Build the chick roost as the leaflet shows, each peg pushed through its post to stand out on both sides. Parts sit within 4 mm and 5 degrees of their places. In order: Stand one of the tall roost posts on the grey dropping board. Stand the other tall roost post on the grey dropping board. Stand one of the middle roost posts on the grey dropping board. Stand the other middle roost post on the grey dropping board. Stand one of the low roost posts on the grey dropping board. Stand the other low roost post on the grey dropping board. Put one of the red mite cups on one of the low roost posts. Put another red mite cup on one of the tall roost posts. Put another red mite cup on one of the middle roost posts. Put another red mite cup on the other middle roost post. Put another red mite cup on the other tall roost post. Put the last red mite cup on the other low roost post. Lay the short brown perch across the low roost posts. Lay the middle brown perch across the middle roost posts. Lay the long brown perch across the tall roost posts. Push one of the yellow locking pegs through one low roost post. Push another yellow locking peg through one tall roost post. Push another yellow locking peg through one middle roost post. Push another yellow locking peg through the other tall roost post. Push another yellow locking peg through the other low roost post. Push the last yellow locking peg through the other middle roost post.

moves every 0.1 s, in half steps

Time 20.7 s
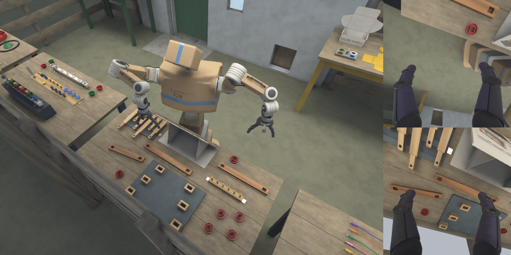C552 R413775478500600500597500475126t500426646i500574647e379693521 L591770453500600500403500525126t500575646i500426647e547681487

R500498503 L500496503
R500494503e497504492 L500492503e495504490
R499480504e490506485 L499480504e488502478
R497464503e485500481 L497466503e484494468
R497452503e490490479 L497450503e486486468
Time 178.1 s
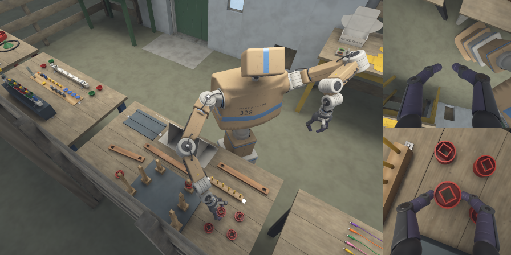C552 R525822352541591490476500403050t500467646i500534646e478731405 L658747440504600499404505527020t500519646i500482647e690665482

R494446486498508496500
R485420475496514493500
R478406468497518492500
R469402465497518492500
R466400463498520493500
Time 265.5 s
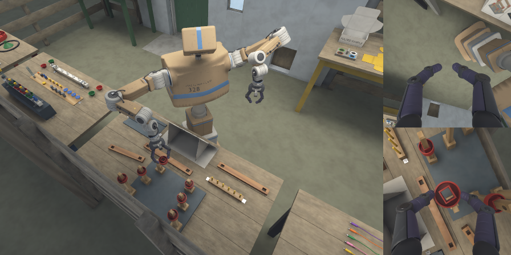C552 R437781420520590462411501454050t500467646i500533646e380705472 L581746499505600499403505523020t500519646i500482647e612665542

B482491479
hold
hold
hold
hold
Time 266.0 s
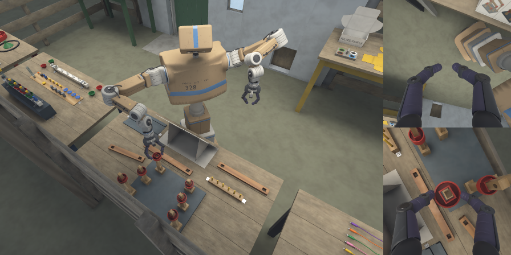C552 R431781424518591462409500458050t500467646i500533646e374705479 L578747497504600499404504526020t500519646i500482647e608666540

hold
hold
hold
hold
hold
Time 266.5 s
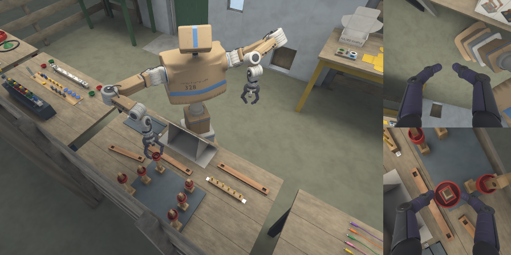C552 R430781425518591462409501458050t500467646i500533646e374705479 L577747498504600499404505526020t500519646i500482647e608665541

hold
R499512504500504500500
R497526503500508500500
R499532501499508501500
R500528503
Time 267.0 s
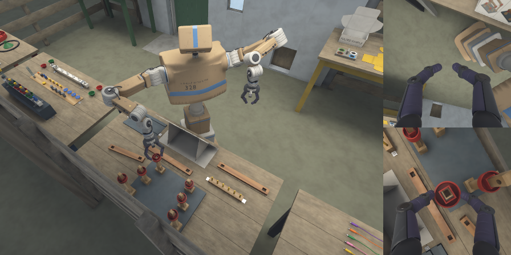C552 R430786425516591462408500461050t500467646i500533646e374707478 L577747498504600499404505526020t500519646i500482647e608665541

R500520503
R500510503500502500500
hold
hold
hold
R500500503499500499500
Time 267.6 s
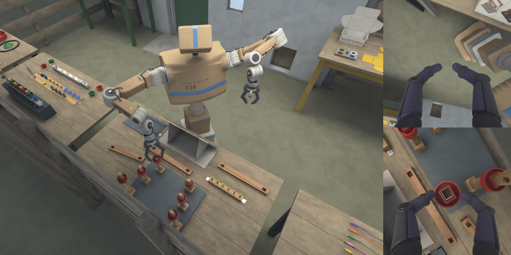C552 R430789425516591461407500463050t500467646i500533646e375708478 L577747498504600499404505526020t500519646i500482647e608665541

R501504501
R500508503
R503508503
R502508504
R500508503
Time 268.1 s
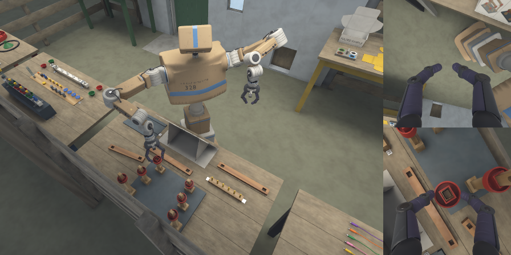C552 R430792425516591461407500463050t500467646i500533646e375709477 L577747498504600499404505526020t500519646i500482647e608665541

R500508503
R500508503
R502508504
R500508503
R501508501
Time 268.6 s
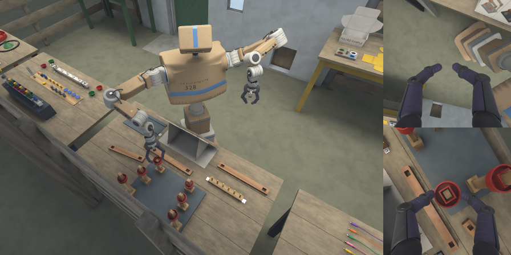C552 R430795425516591461407500463050t500467646i500533646e375710477 L577747498504600499404505526020t500519646i500482647e608665541

R501508501
R502508504
R500506503
R500506503
R500508503
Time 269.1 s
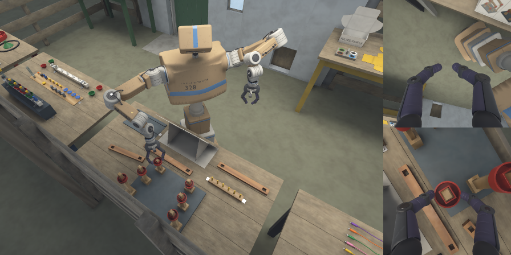C552 R430798425516591461407500463050t500467646i500533646e375711477 L577747498504600499404505526020t500519646i500482647e608665541

R502508504
R503508503
R501508501
R500508503
R500508503
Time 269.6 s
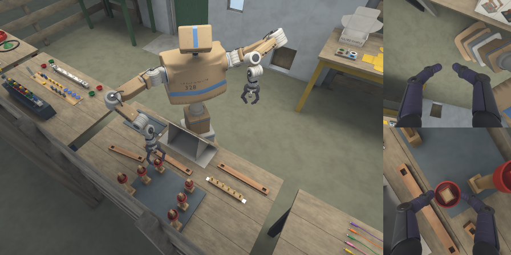C552 R430801425516591461407500463050t500467646i500533646e375713476 L577747498504600499404505526020t500519646i500482647e608665541

R500508503
R501508501
R503508503
R502508504
R500508503
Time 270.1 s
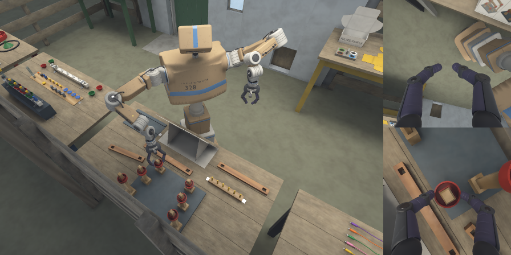C552 R430804425516591461407500463050t500467646i500533646e376714476 L577747498504600499404505526020t500519646i500482647e608665541

R500506503
R500508503
R500508503
R500508503
R503508503
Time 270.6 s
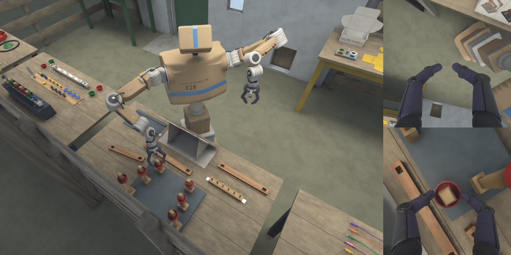C552 R430806425516591461407500463050t500467646i500533646e376715475 L577747498504600499404505526020t500519646i500482647e608665541

R503508503
R500506503
hold
R500496503
hold
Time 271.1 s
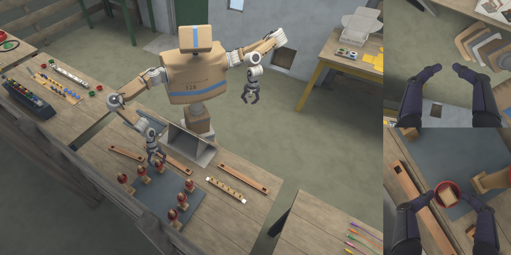C552 R430808425516591461407500463050t500467646i500533646e377716475 L577747498504600499404505526020t500519646i500482647e608665541

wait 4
Rt500508499i500488498
R500498503t500502500i500496500
Rt500499500i500501500
Rt500497500i500503500
Rt500495500i500505500
Rt500491500i500509500
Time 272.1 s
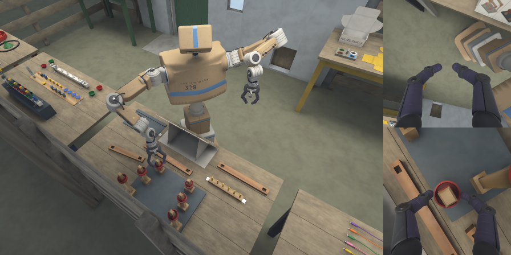C552 R430808425516591461407500463056t500463646i500536646e377716475 L577747498504600499404505526020t500519646i500482647e608665541

Rt500494500i500506500
hold
R500494503
R500482506
R499468507
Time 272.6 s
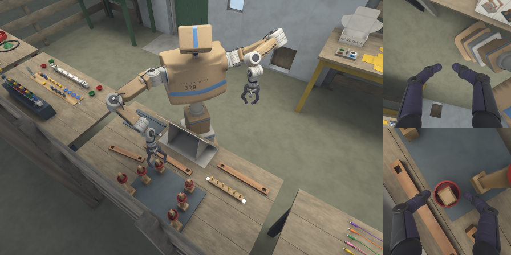C552 R430807425516591461407500463068t500458646i500542646e376715476 L577747498504600499404505526020t500519646i500482647e608665541

R499454510
R496442513
R493432519501502499500
R488426524501506496500t500505500i500495500
R481424529503514491500
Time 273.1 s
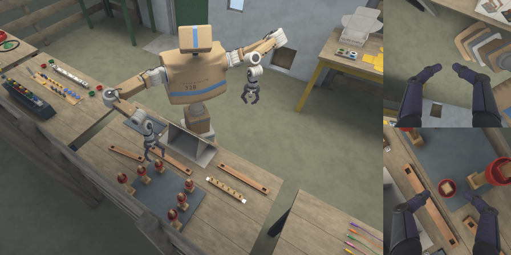C552 R428792428517590461407502464066t500458646i500541646e371711481 L577747498504600499404505526020t500519646i500482647e608665541

R474432528505520491500t500505500i500495500
R475456520507522493500
R482482508507516496500t500506499i500492499
R490496502504508498500t500503500i500496500
R497496500t500507499i500490499
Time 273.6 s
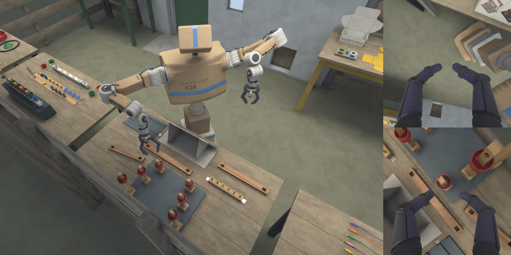C552 R423783432517591462403509478050t500466646i500533646e367710487 L577747498504600499404505526020t500519646i500482647e608665541

R503496503500502500500t500498500i500502500
hold
Ri500505501
B501501499
B505506491
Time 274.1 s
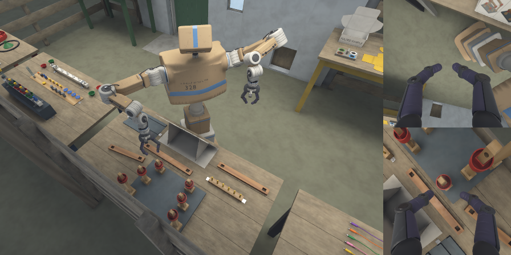C552 R423783432517591462403509479053t500464646i500535647e367709487 L577747498504600499404505526020t500519646i500482647e609665541

B512514476
B521523460
B528530446
B534537435
B539541428
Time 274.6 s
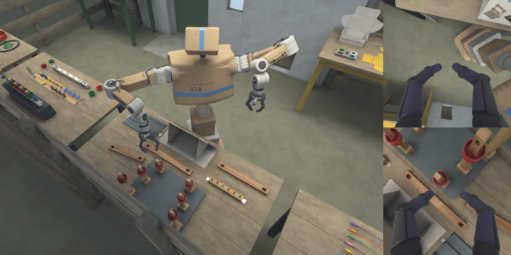C552 R421783436511591460401509494054t500464646i500535647e374709498 L583747478504600498409505541020t500519646i500482647e621666515

B540542427
B539541427
B536538432
B531532442
B525527453
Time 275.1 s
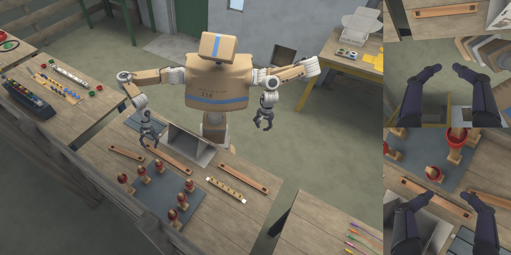C552 R418783443500591459402509518054t500464646i500535647e388710516 L586747444503600497422504562020t500519646i500482647e631665472

B516518470
B507508486
hold
hold
R497498503
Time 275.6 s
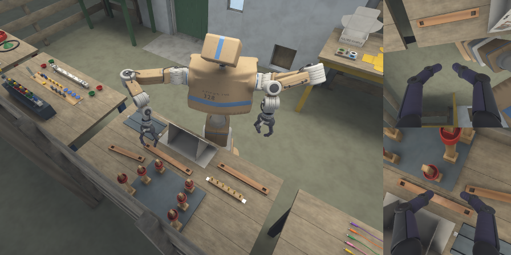C552 R417783446498591458403509524054t500464646i500535647e391710519 L585747437503600497425505566020t500519646i500482647e632665462

hold
hold
hold
hold
hold
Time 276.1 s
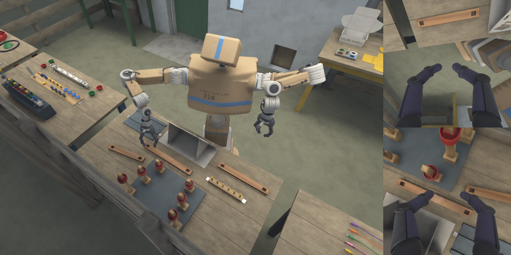C552 R417783445498591459403509524054t500464646i500535647e391709519 L585747437503600497425505566020t500519646i500482647e632665461

hold
hold
R493500504501508499500
R482504508504518496500
R472510512506528494500
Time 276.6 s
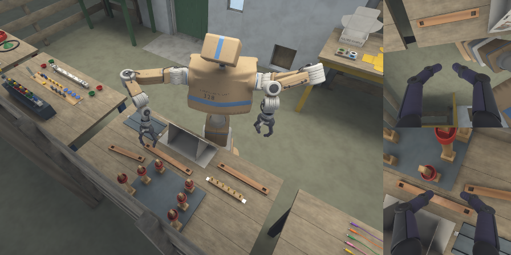C552 R415784446497592460405510529054t500464646i500535647e391710519 L585747437503600497425505566020t500519646i500482647e632665461

R466512512506534494500
R464512512505536491500
R464512512505538491500
R462514514507538493500
R462514514507536493500
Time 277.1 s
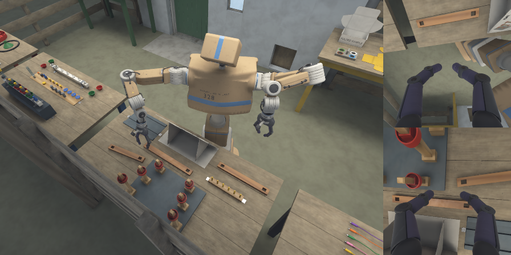C552 R406788449492594467420514558054t500464646i500535647e391711520 L585747437503600497425505566020t500519646i500482647e632665461

R461514512507538493500
R464512512507538493500
R464512512507536493500
R464512512507536493500
R461512512506538494500
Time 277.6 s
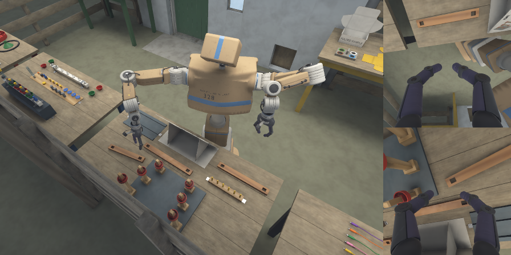C552 R395793452490596476444515582054t500464646i500535647e391712519 L585747437503600497425505566020t500519646i500482647e632665461

R461512512507538493500
R461512512507536493500
R464514512507536493500
R464514512506538494500
R461512512506538494500
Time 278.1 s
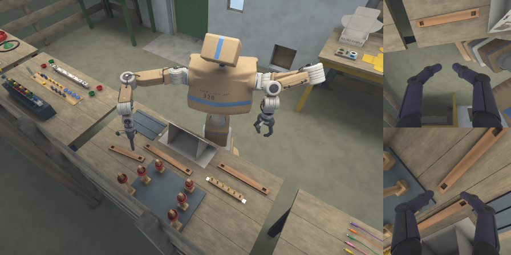C552 R385797455490598485476512596054t500464646i500535647e392712517 L585747437503600497425505566020t500519646i500482647e632665461

R461512512507536493500
R462512511505536491500e506498476
R462512511505538491500e508498472
R461512512507538493500
R462512514507538493500
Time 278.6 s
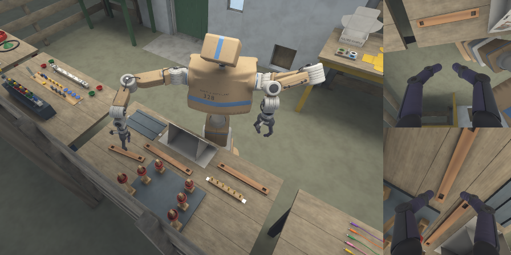C552 R374801458494600493509507599054t500464646i500535647e393713511 L585747437503600497425505566020t500519646i500482647e632666462

R462512514506536494500
R465512514506534494500
R468510511506530494500
R475508509504524496500
R482504508503518497500
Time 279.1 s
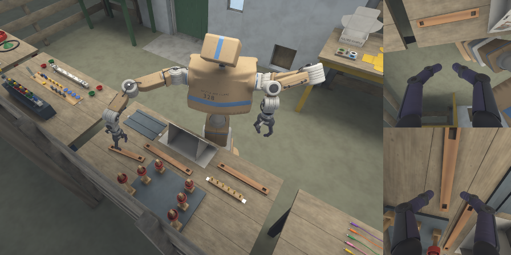C552 R365805461500600499537501593054t500464646i500535647e396715502 L585747437503600497425505566020t500519646i500482647e632665462

R492500506501510499500
hold
hold
hold
hold
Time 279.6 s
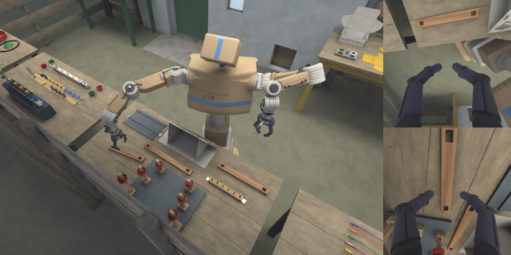C552 R364805461500600500541500591054t500464646i500535647e397716500 L585747437503600497425505566020t500519646i500482647e632665462

R503520503
R504544501501502501500
R506560503
R504562501
R503560503
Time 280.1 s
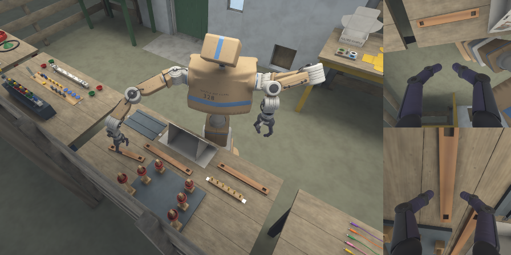C552 R364819461500600501542499591054t500464646i500535647e399723496 L585747437503600497425505566020t500519646i500482647e632665462

R503554503
R503544503
R503534503
R504526501
R503522503
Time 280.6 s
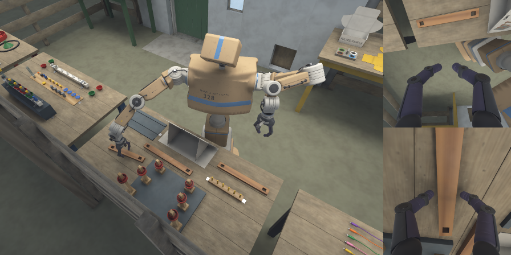C552 R364830461500600501542499591054t500464646i500535647e404733492 L585747437503600497425505566020t500519646i500482647e632665462

R503514503
R503506503
R503500503
hold
hold
Rt500512500i500488500
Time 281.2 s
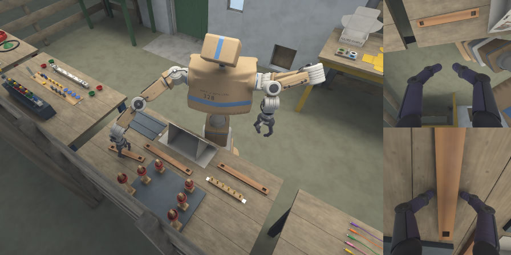C552 R364832461500600501542500591054t500464646i500535647e405736490 L585747437503600497425505566020t500519646i500482647e632665462

hold
Rt500511500i500488500
Rt500507498i500488497
Rt500519492i500470487
Rt500531485i500455474
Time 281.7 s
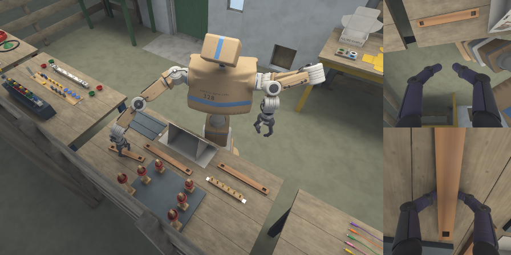C552 R364832461500600501542499591034t500475645i500525646e405736490 L585747437503600497425505566020t500519646i500482647e632665462

R504492501t500532484i500454473
R506484503t500534483i500453472
R504474504t500533484
R503468503
R504460504
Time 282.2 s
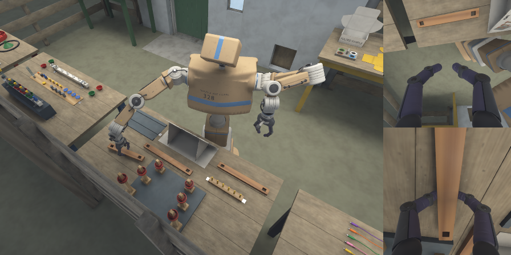C552 R364827461500600500542500591033t500476645i500525646e403732492 L585747437503600497425505566020t500519646i500482647e632665462

R504452504
R504458504
R504476504
hold
hold
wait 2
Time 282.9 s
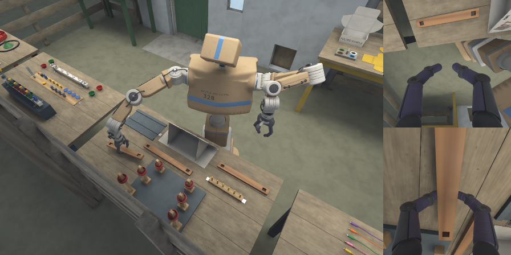C552 R364822461500600500542500591033t500476645i500525646e400726495 L585747437504600497425505566020t500519646i500482647e632665462

hold
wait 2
R528486502497500497500
R555476500491502495500
R579464501487502490500
R593458500484502488500
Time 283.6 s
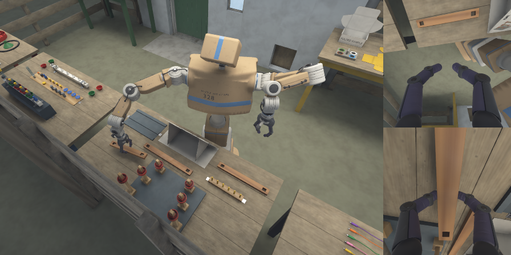C552 R373818461503600496543503590033t500476645i500525646e395722506 L585747437504600497425505566020t500519646i500482647e632665462

R603454496483502486500
R605454494483502486500
R603456493485502486500
R603458493488502486500
R602458492488502486500
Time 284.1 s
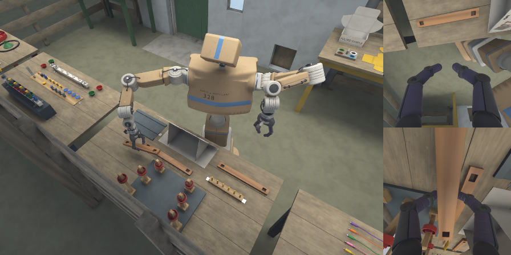C552 R398808458512598482545511589033t500476645i500525646e391719521 L585747437504600497425505566020t500519646i500482647e632666462

R603458490490502488500
R603458487491500489500
R601458483493500490500e501492484
R600458482494502492500e502488469
R601456478496502493500
